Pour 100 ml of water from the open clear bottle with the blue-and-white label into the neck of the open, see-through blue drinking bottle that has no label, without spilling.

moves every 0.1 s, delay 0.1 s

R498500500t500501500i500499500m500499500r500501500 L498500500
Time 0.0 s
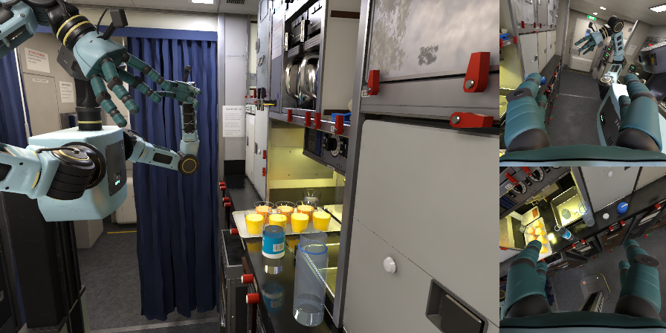C513 R450498389567573511483530406112t519434631i519566631m481566631r481434631e371512351 L439492500507507401403477491112t519566631i519434631m481434631r481566631e429563562

R501503502500499499500t500512500i500488500m500488500r500512500
R506508505499497498500
R515518510498494497500t500511500i500489500m500489500r500511500
R525529516497490495500t500502500i500500499m500500499r500500499
R534539521496486493500t500509500i500487501m500487501r500513501 L499499501
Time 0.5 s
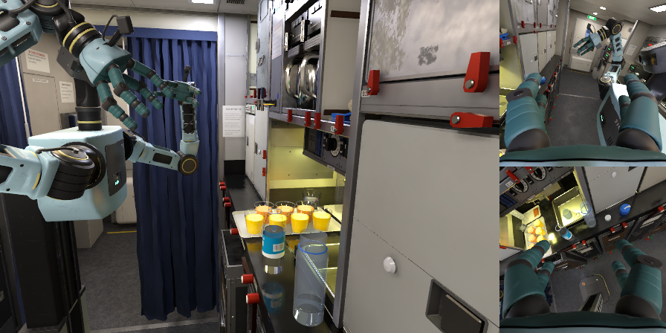C513 R453501391568572513487529405091t519447631i519554632m481554632r481446632e372513350 L439492500507507401403477491112t519566631i519434631m481434631r481566631e429563562

R540544524495484492500t500504500i500496500m500496500r500504500
R546543524494483491500
R552539523494482491500t500506500i500491500m500491500r500509500
R555537522495482491500t500517499i500475498m500475498r500525498
R556537520495483491500t500505500i500493500m500493500r500507500
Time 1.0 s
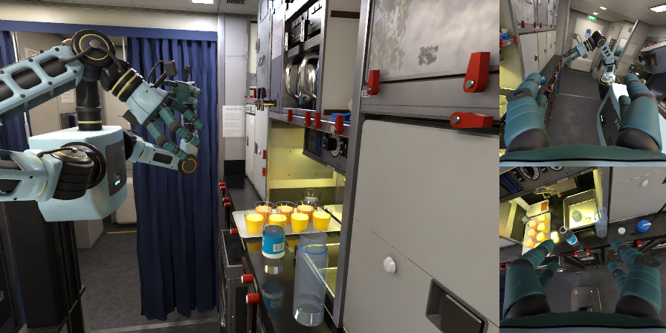C513 R471517400572566523510523403074t519455632i519545632m481545632r481455632e381520344 L439491500507507401403477491112t519566631i519434631m481434631r481566631e429563562

R554541520495484491500t500493500i500508499m500508499r500492499
R550546520495485492500t500488500
R544552521496486492500
R538556522496487492500
R531560523496487493500
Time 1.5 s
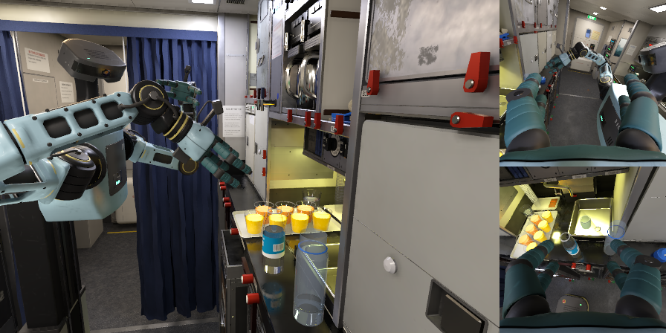C513 R492534409572560535533515407080t519451631i519547631m481547631r481453631e396523342 L439491500507507401403477491112t519566631i519434631m481434631r481566631e429563563

R524562525496487493500
R516565527496487493500i500501500m500501500r500499500
R508566529496487493500
R500563529496488493500
R494557528496488494500
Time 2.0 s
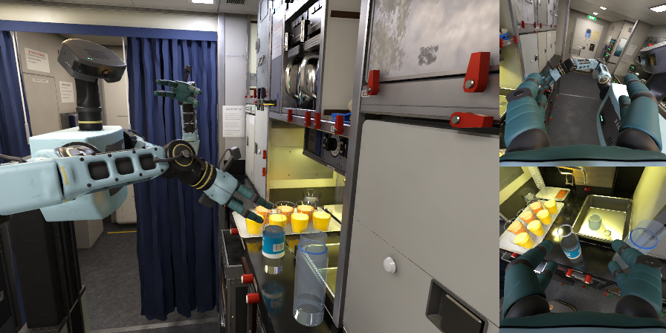C513 R500559419570555544549506413081t519451631i519549631m481549631r481451631e406528341 L439491500507507401403477491112t519566631i519434631m481434631r481566631e429563563

R491546523497490495500
R491533518498492496500
R493520511
R495510506499497499500
hold
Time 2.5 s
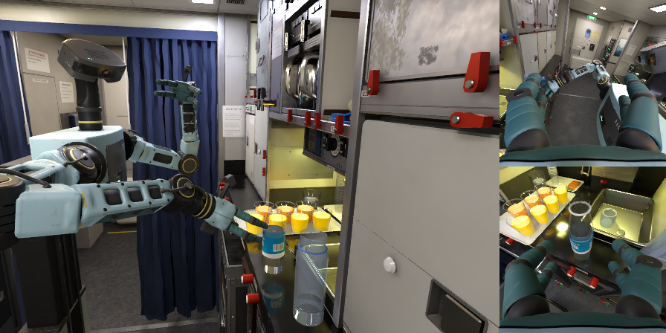C513 R498574427568553550559500419082t519451631i519549631m481549631r481451631e411533342 L439491500507507401403477491112t519566631i519434631m481434631r481566631e429563563

hold
hold
hold
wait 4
R502502504
R507506507
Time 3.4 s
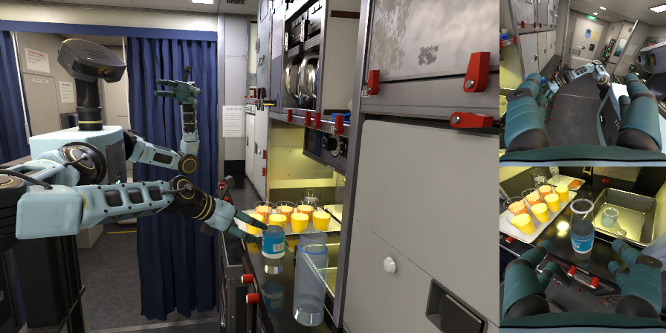C513 R498575427568553551560500420082t519451631i519549631m481549631r481451631e411533342 L439491500507507401403477491112t519566631i519434631m481434631r481566631e429563562

R516513514
R524519519t500504500i500496500m500496500r500504500
R529523522t500503500i500494500m500494500r500506500
R530524523t500504500i500496500m500496500r500504500
R527521521t500505500i500493500m500493500r500507500
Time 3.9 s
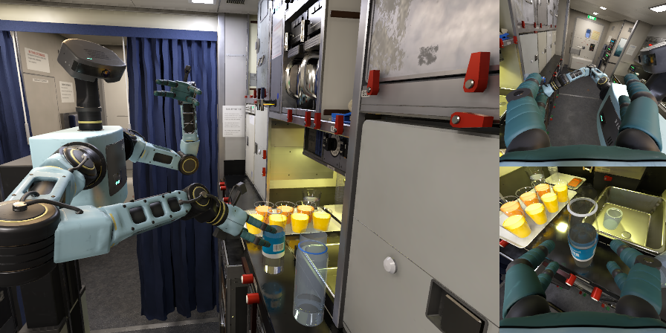C513 R506581433568553551560500420075t519454631i519545631m481545631r481455631e420544344 L439491500507507401403477491112t519566631i519434631m481434631r481566631e429563563

R523518519i500496500m500496500r500504500
R518514515t500505500i500495500m500495500r500505500
R514511512t500502500
R509508508t500507499i500489499m500489499r500511499
R506505505t500503500i500496500m500496500r500504500
